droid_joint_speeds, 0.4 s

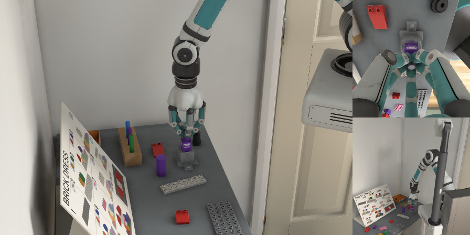R joints -17 34 118 0 27 -144, 493 130 863, 0 0 -100, -94 34 0, 6, tips 0 -12 146, 12 -4 146, 7 9 146, -6 8 146, -10 -4 146. Torso joints 720. Base. Camera 12 1373 1669, 33 -80 -50, -93 -38 0

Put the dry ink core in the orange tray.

[0.00, -0.34, 0.03, 0.00, 0.29, 0.01, 1.00, 0.000, 0.000, 0.000, 0.000, 0.000, 0.000, 0.000, 0.000, 0.000, 0.000, 0.000, 0.000, 0.000, 0.002, 0.001, 0.000, 0.000, 0.000, 0.000]
